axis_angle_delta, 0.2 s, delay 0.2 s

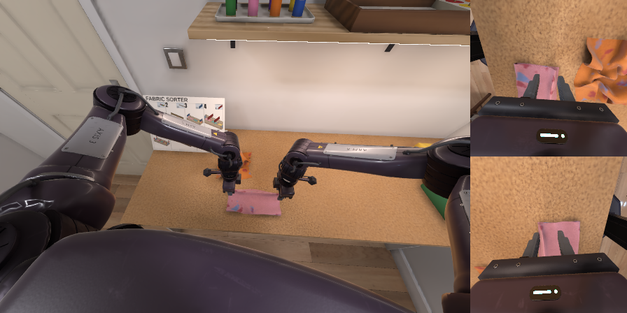R 446 -101 66, -2 0 -100, -98 -19 2, 36. L 411 116 65, -2 0 -100, 98 18 -2, 36. Base. Camera 127 19 728, 57 15 -81, 26 -97 0

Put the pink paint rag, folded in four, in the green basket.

right position: -0.1 0.1 0.2; rotation: 0.20 -0.58 -0.79 0.7
left position: 0.0 0.0 0.2; rotation: 0.18 -0.60 -0.78 0.6
base: 0.0 0.0 0.0
